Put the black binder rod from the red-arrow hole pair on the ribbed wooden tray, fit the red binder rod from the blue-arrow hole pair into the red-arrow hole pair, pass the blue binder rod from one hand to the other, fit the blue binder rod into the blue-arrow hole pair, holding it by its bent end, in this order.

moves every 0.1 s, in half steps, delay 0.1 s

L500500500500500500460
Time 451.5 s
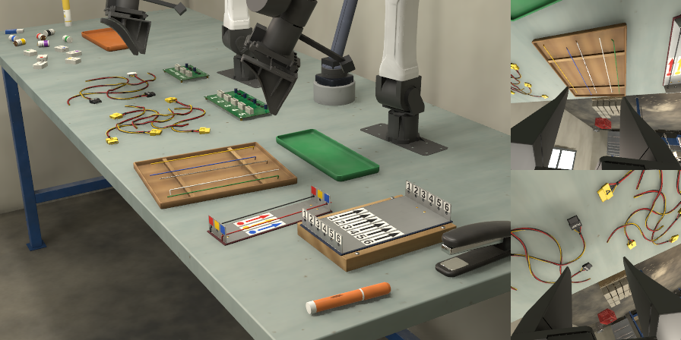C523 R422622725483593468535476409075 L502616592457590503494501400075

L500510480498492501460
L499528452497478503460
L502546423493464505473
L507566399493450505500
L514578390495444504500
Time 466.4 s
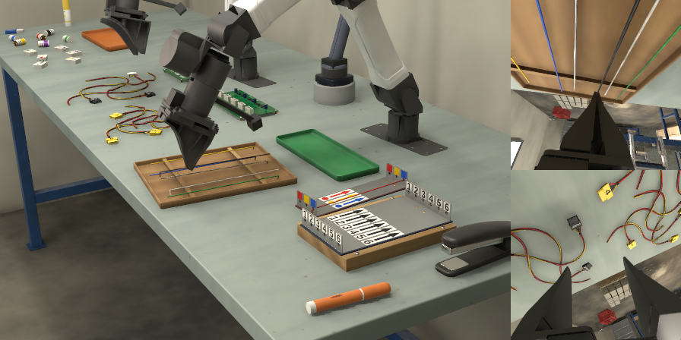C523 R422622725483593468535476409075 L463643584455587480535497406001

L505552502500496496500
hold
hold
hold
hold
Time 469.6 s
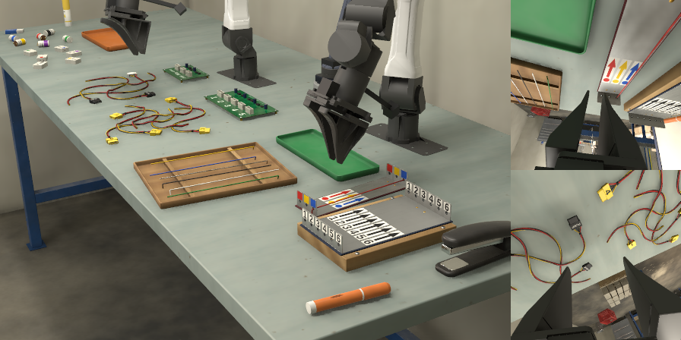C523 R422622725483593468535476409075 L531637574460588474550497413020

L600536490503502503500
L564550486499504503500
L531562491499506503500
L509568501502506504500
L500556504502506504500
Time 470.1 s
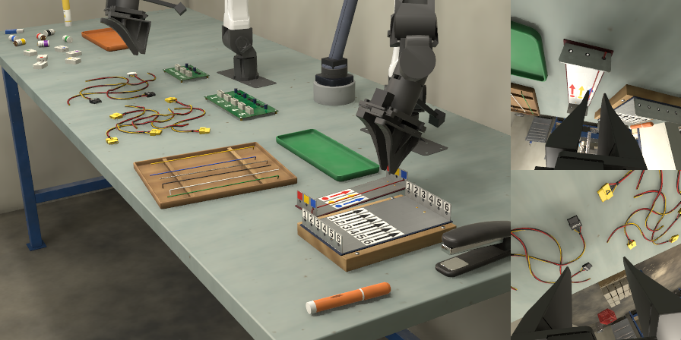C523 R422622725483593468535476409075 L551642571462588474554498416020

L496534502
L496518495
hold
L498508494499502503500
hold
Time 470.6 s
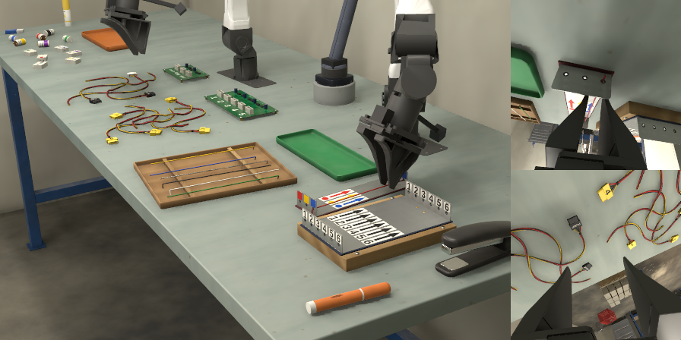C523 R422622725483593468535476409075 L551648572461588475553499415020

L499510503
L499508503503502501480
hold
hold
hold
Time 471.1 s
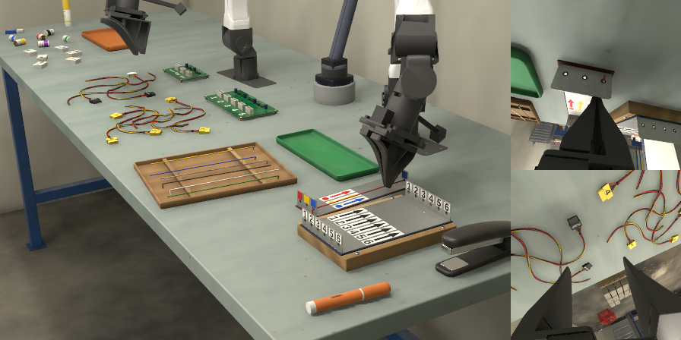C523 R422622725483593468535476409075 L551648572461588475553499415001

L496504495500500500500
L489498483497498499500
L483494475496496500500
L479494470
L476494469496496500500
L477496471
L482496473
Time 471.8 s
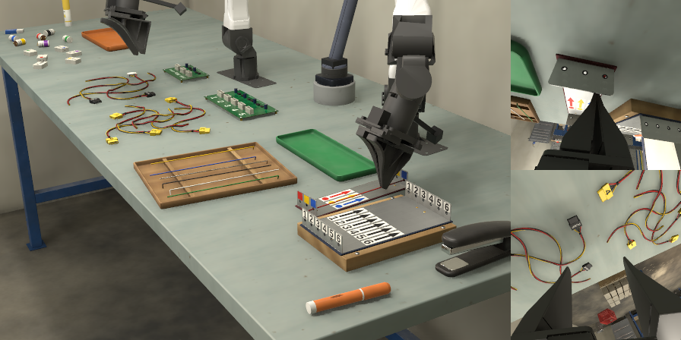C523 R422622725483593468535476409075 L548648570461588475553499415001

hold
L492496482
hold
hold
L492496486501496493500
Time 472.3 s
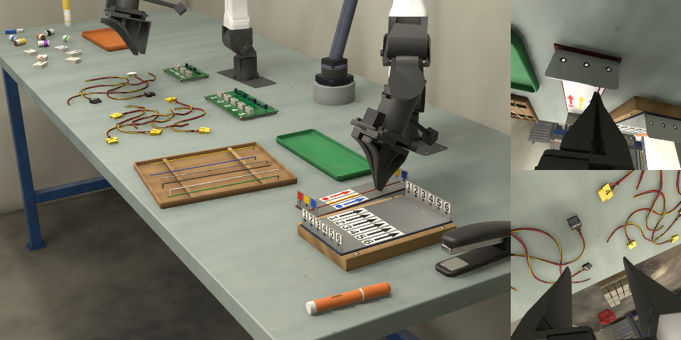C523 R422622725483593468535476409075 L546648569461588474553499415001

L483498485508494488500
L468498477
L458500472508494488500
L455504471
L455504471507494491500
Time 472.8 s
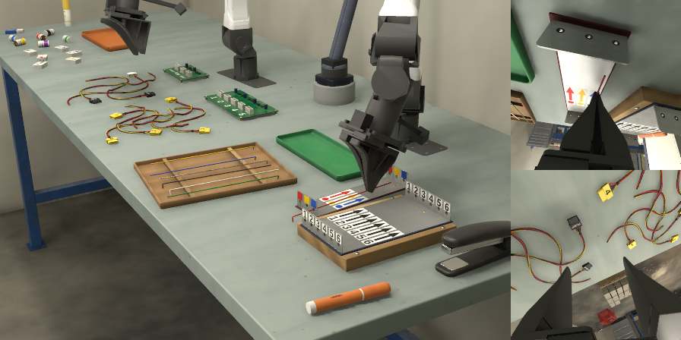C523 R422622725483593468535476409075 L541648565464590476552498415001

L458506472
L463506474506496493500
L476506484
hold
hold
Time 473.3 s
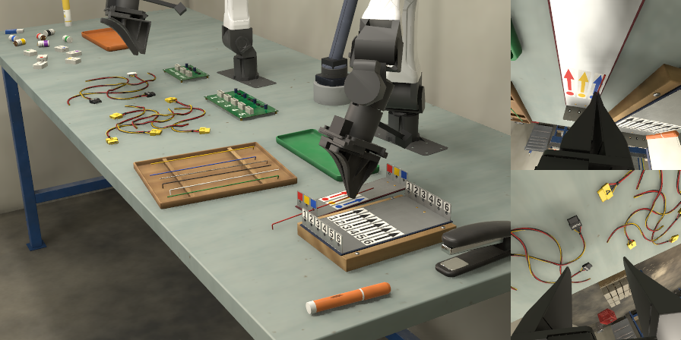C523 R422622725483593468535476409075 L533648560465591477552498415001

hold
L503506501503498497523
hold
hold
hold
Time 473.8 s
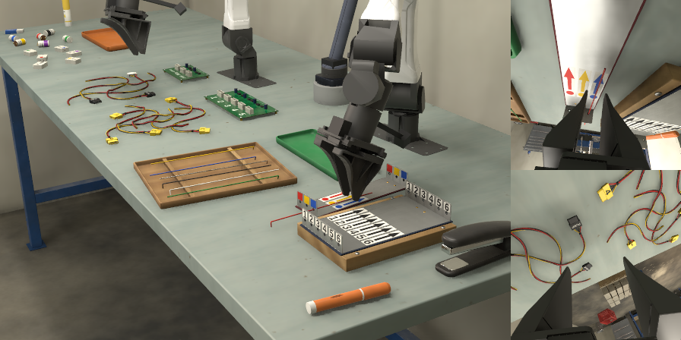C523 R422622725483593468535476409075 L533648560466591477553498415024

L499502498
L488484492505496496500
L475464482504494494500
L459452465496494495500
L450450454488494498500
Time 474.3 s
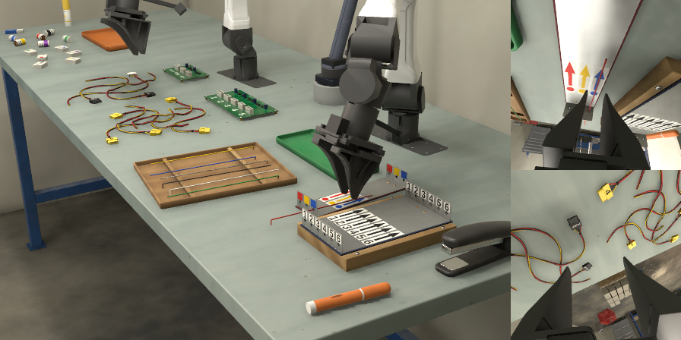C523 R422622725483593468535476409075 L531645558467592477553498415024

L448460455482494499500
L451474456482492499500
L448484455478492499500
L441488447471494499500
L436488440468494501500
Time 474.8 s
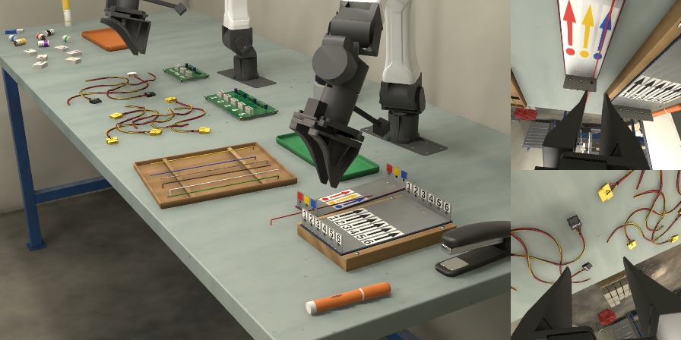C523 R422622725483593468535476409075 L522638552467589468554490416024

L430488436464494502500
L414488430460496502500
L399488426453496502500
L393492426452500501500
L398500433455502502500
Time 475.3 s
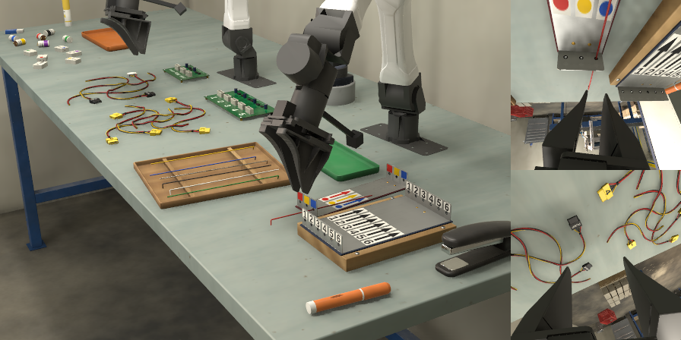C523 R422622725483593468535476409075 L509638544467581452552474419024

L432526446470502500500
L467552464485502500500
L495564478495500498500
L511564489501500497500
L516554496
